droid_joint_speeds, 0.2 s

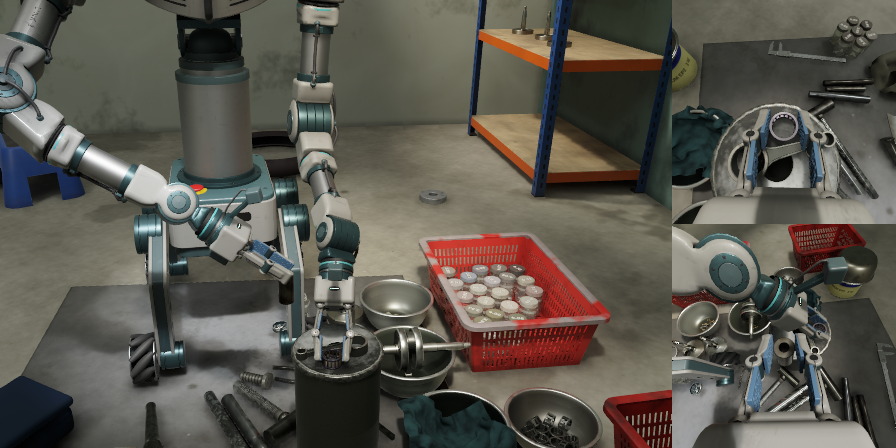R joints 76 22 -109 86 -161 5 -147, 450 101 373, 15 80 -58, 98 -18 1, 28. L joints 22 -6 3 73 20 -27 145, 554 169 255, 70 -18 -69, -25 -97 0, 35. Torso joints 70. Camera 1444 1 906, -90 18 -41, 19 98 0

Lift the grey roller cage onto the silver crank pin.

[0.00, 0.00, 0.00, 0.00, 0.00, 0.00, 0.00, 1.00, 0.01, 0.00, 0.00, -0.02, 0.00, 0.01, 0.00, 0.74, 0.000]
